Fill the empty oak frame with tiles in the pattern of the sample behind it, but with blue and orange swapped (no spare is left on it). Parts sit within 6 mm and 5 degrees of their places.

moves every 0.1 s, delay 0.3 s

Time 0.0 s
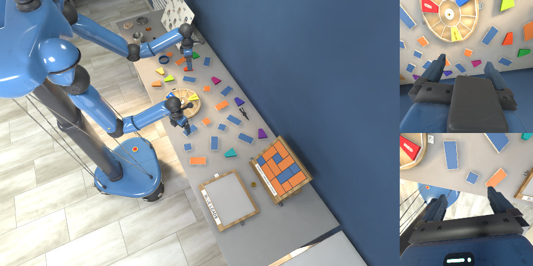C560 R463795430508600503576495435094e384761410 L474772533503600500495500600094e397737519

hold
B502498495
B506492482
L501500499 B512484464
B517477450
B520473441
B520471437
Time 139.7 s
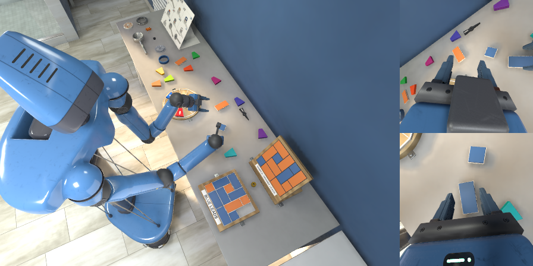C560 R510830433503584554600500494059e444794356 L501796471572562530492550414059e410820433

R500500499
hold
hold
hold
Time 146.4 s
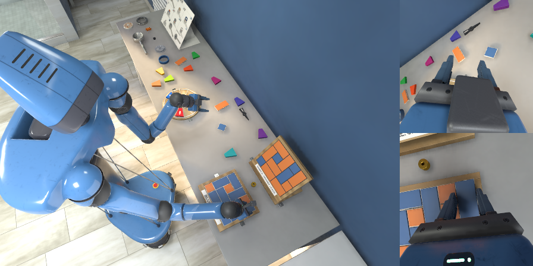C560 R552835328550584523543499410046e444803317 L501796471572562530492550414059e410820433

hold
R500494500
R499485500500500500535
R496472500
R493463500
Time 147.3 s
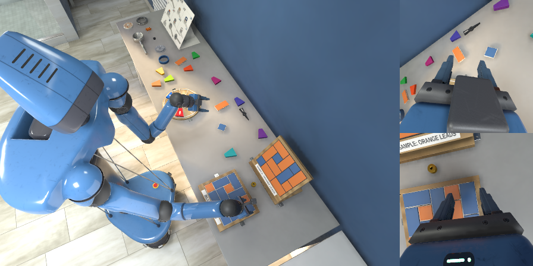C560 R550824328550584523543499410060e446802317 L501796471572562530492550414059e410820433

R461477499
R463482499
R471489499
R481494499
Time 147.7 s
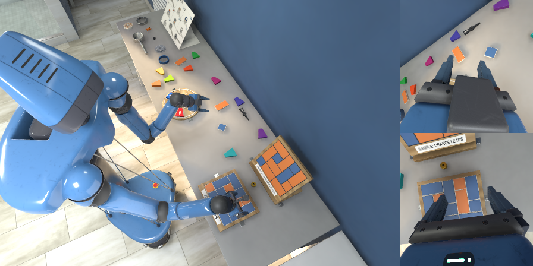C560 R537808327550583523543499410094e442804317 L501796471572562530492550414059e410820433

R491498500
R498500500
hold
hold
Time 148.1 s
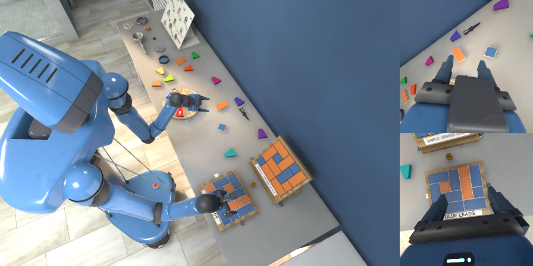C560 R524802327550583523543499410094e437808317 L501796471572562530492550414059e410820433

hold
hold
hold
hold
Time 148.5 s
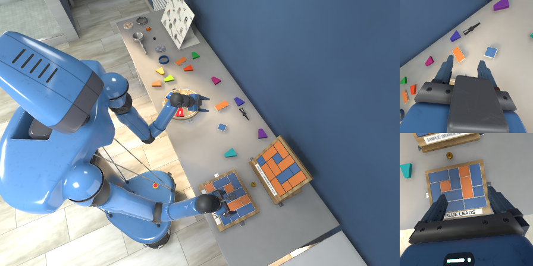C560 R524802327550584523543499410094e437808317 L501796471572562530492550414059e410820433

hold
hold
hold
hold
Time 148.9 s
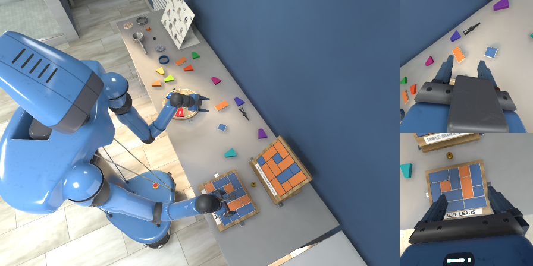C560 R524802327550584523543499410094e437808317 L501796471572562530492550414059e410820433

hold
hold
hold
hold
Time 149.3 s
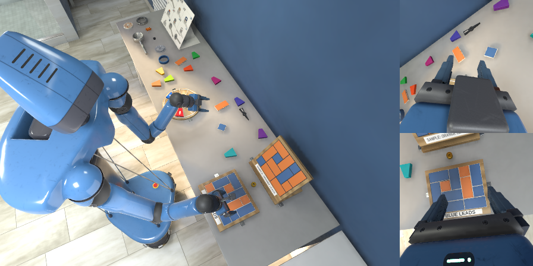C560 R524802327550584523543499410094e437808317 L501796471572562530492550414059e410820433

done
